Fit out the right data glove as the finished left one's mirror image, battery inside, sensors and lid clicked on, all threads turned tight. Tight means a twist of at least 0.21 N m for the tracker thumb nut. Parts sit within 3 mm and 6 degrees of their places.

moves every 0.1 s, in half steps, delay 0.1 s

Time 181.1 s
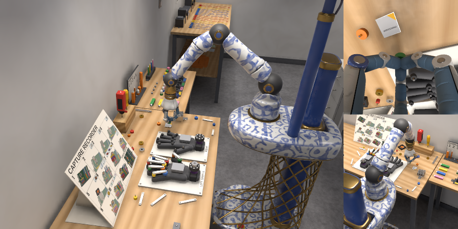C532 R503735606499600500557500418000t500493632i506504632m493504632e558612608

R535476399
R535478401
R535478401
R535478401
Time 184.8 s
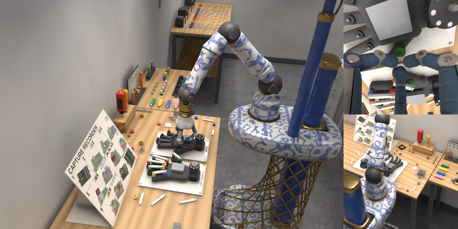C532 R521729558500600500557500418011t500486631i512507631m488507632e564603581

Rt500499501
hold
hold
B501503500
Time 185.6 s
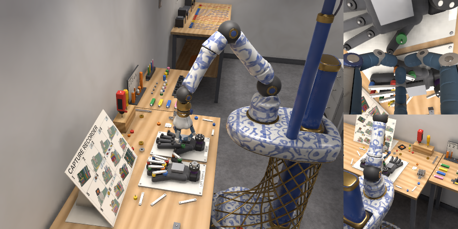C532 R517727551500600499557500418013t500485633i513508632m487507632e563601577

B523555501
B522554501
B520549500
R502498502 B516540500
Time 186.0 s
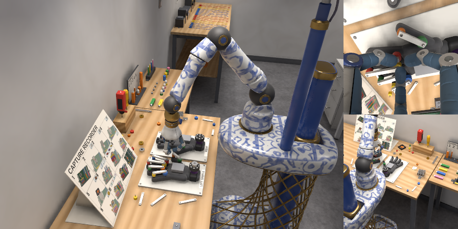C532 R503727530500600500557500418013t500485633i513508632m487507632e550601557

B511527500
B506513500
B507503500
B514499500
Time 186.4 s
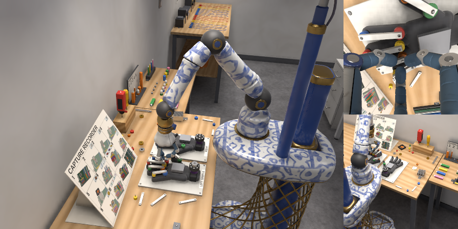C532 R498727521500600500557500418013t500485633i513508632m487507632e543601546

B522499500
B525500500
B519501501
B509500500
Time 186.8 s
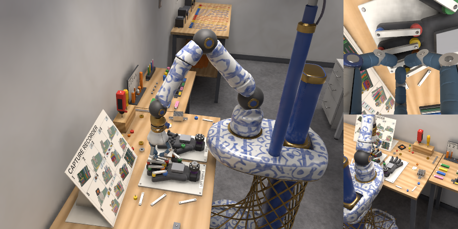C532 R489727523500600500557500418013t500485633i513508632m487507632e536601548

hold
hold
hold
hold
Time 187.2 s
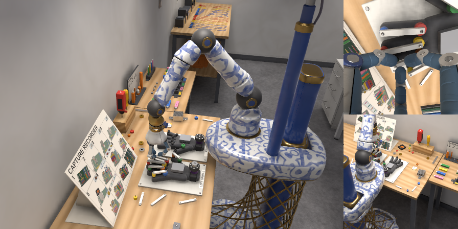C532 R488727524500600500557500418013t500485633i513508632m487507632e533601548

hold
R500500504500502500500
R493504520500510500500
R485506540502522498500
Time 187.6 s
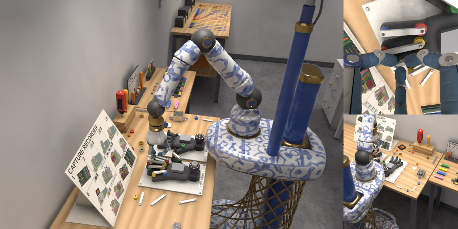C532 R488727524500600500556500417013t500485633i513508632m487507632e533601548

R480510557502532498500
R476512565502536498500
R472512567502538498500
R470510567502538498500
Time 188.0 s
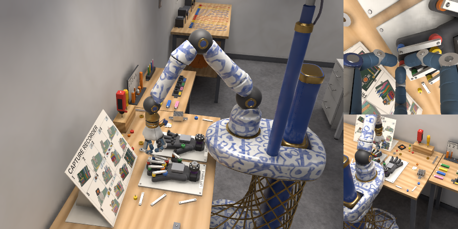C532 R484729536502600501536500407013t500485633i513508632m487507632e531603552

R468510565502538498500
R468512565504538498500
R466512563504538500500
R464512561504538500500
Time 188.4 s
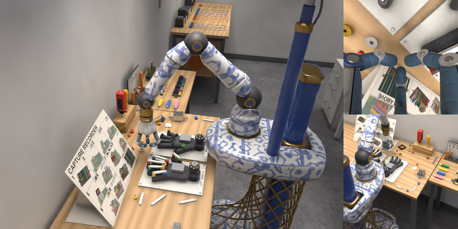C532 R477731549504600502509501400013t500485633i513508632m487507632e527607556

R462510561504538500500
R460510559504538498500
R458510557504538500500
R456510555504538500500
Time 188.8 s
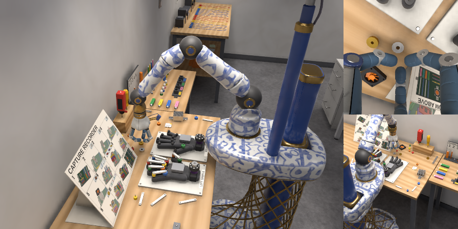C532 R469734562506600503482504402013t500485633i513508632m487507632e523612560

R455510553504538500500
R453510551504538500500
R449510551506538500500
R447510549506538500500
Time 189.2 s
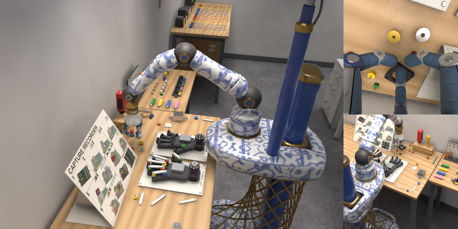C532 R459736573507600504455507411013t500485633i513508632m487507632e517620563

R447510547506538500500
R445510548506538502500
R443508546506538502500
R443508544504538502500
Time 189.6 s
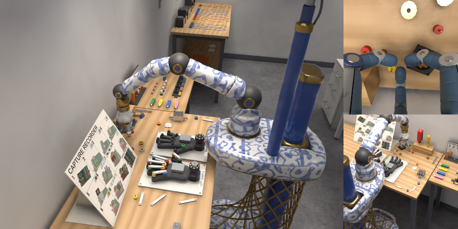C532 R448738583509599506433510427013t500485633i513508632m487507632e511633565

R449508537504532502500
R461506531504524502500
R476502517502514502500
hold
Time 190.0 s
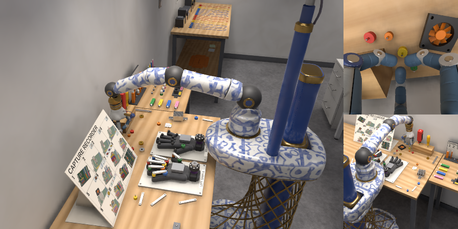C532 R438739590510599506419512443013t500485633i513508632m487507632e507649568

R498500500
hold
hold
R502504500492500498500
R502510500484500496500
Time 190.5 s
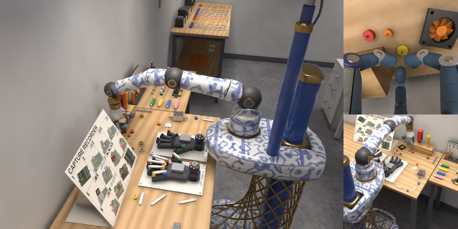C532 R438739590510599506418511444013t500485633i513508632m487507632e507652568

R502530502486500496500
R504548500t500503500i498499500m502499500
R504540498498500500500t500505500i496498500m504498500
R502518500t500505500
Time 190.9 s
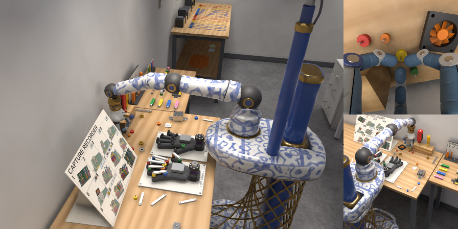C532 R438745590512599498418509443013t500486633i513507632m488507632e507660572

R500506502t500505500i496498500m504498500
Rt500505500i496498500m504498500
Rt500505500i496498500m504498500
Rt500500499i500499500m501500500
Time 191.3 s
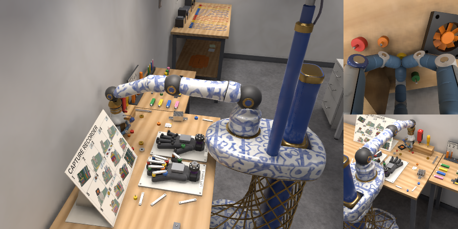C532 R439748590512599497418508443002t500492633i508505632m492505633e507662572

Rt500505496i493496494m507496494
Rt500510491i486492487m514492487
R502498498t500513489i482490483m518489482
R508482498500498500500t500512490i484491485m517490483
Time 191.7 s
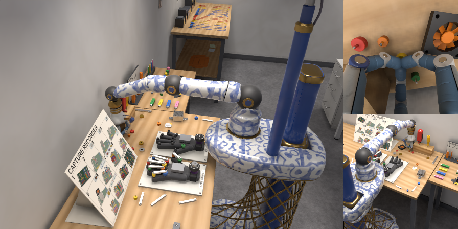C532 R439748590512599498418508443000t500494632i507504631m493504632e507662572

R520464495500494502500
R548450489498488502500
R573448480498480504500
R591452475498476504500
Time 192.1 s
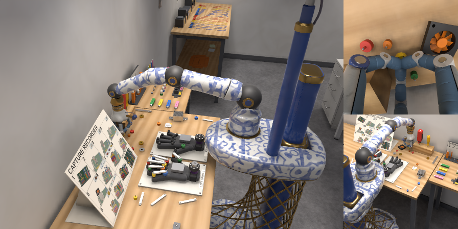C532 R443742589511599498421507439000t500494631i507504631m493504632e508647571

R599458473498476504500
R603470473498474504500e556394484
R607480473500470504500e556410486
R609486471500468502500e556422492
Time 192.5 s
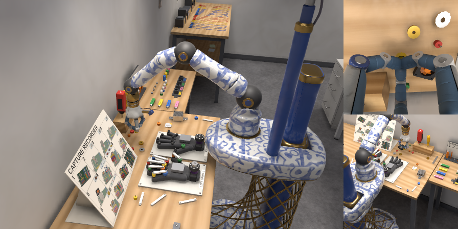C532 R462734584506600498432503426000t500494631i507504631m493504632e519619569

R609488473498468502500e558432496
R609490473498470504500
R609490471500470504500
R607488471500470502500
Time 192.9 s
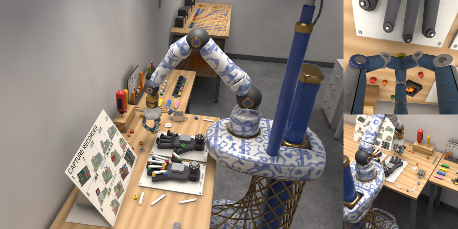C532 R485731578503600499450501413000t500494631i507504631m493504632e532604568

R597492475500472502500
R572502482500480502500
R542510489500488500500
R518510496
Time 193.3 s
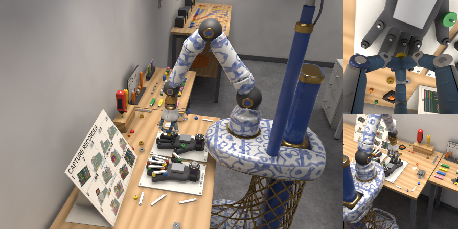C532 R504730573499600500468500405000t500494631i507504631m493504632e542596566

hold
hold
hold
R500510500
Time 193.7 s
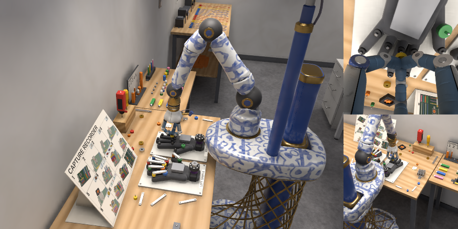C532 R507731573500600500470500405000t500494631i507504631m493504632e542596567

R500520500t500511491i483492485m518490482
R500522500
R500518500
R500516500
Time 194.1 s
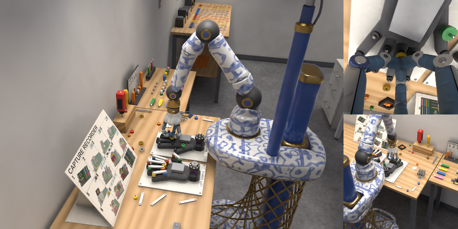C532 R507735573500600500470500405000t500494631i507504631m493504632e539598567

R498516500
R500518500
R500524500
R500524500t500512491i484491486m517490485
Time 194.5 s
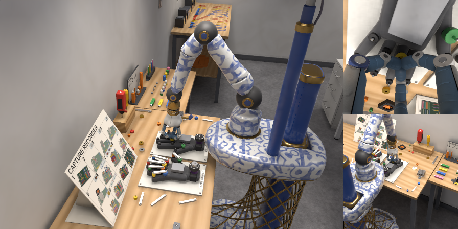C532 R507737573500600500470500405000t500494630i507504630m493504631e537599568

hold
R500518500
hold
R500516500t500509494i487492491m513492490
R500508500t500503498i495497497m505497497
R500500500t500499500i500500501m500500501
